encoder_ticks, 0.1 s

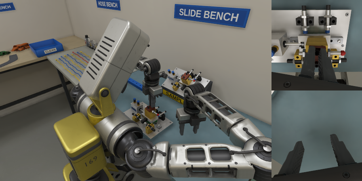R joints 112 53 -97 126 -74 90 14, 340 -180 87, 0 0 -100, 85 -53 0, 50. L joints 104 23 -80 114 -72 98 -99, 321 33 126, 0 -1 -100, -22 -97 1, 8. Torso joints 323. Base. Camera -136 -461 659, 49 67 -55, 78 -62 -6
3321,2652,939,3479,1211,3077,2205,50,3228,2305,1137,3348,1231,3164,925,8,323,0,0,2048

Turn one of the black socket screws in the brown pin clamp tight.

3321,2652,940,3479,1212,3078,2205,50,3198,2298,1168,3347,1216,3193,584,0,323,0,0,2048
